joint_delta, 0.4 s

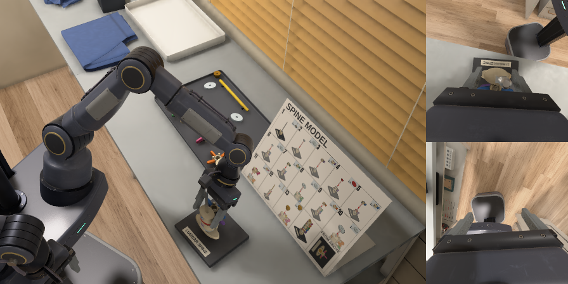R joints -20 8 3 105 -19 77 30, 369 -151 1042, 0 0 -100, 0 -100 0, 110. L joints 8 37 -7 80 10 75 53, 495 244 905, -17 -47 -87, -94 34 0, 67. Torso joints 467. Base. Camera 866 -298 1981, -35 55 -76, 85 53 -1

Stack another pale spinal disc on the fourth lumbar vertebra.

L502493498478498529502500 B500500500
